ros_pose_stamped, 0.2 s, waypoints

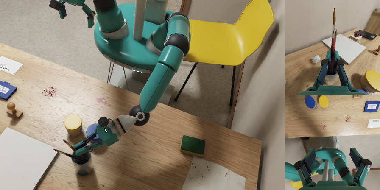R 468 -86 388, 0 0 -100, 0 -100 0, 96. L 798 83 152, 74 -62 -27, -64 -77 0, 7. Camera 1091 352 968, -58 -16 -80, -37 92 9
right_pose: {position: {x: 0.4684, y: -0.0863, z: 0.3878}, orientation: {x: -1.000, y: 0.000, z: 0.001, w: 0.000}}
right_gripper: {position: 0.0960}
left_pose: {position: {x: 0.7978, y: 0.0827, z: 0.1524}, orientation: {x: 0.748, y: -0.272, z: 0.569, w: 0.207}}
left_gripper: {position: 0.0073}

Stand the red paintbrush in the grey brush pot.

right_pose: {position: {x: 0.4680, y: -0.0864, z: 0.3878}, orientation: {x: -1.000, y: -0.001, z: 0.000, w: 0.000}}
left_pose: {position: {x: 0.7923, y: 0.0868, z: 0.1196}, orientation: {x: 0.750, y: -0.273, z: 0.566, w: 0.206}}
left_gripper: {position: 0.0000}
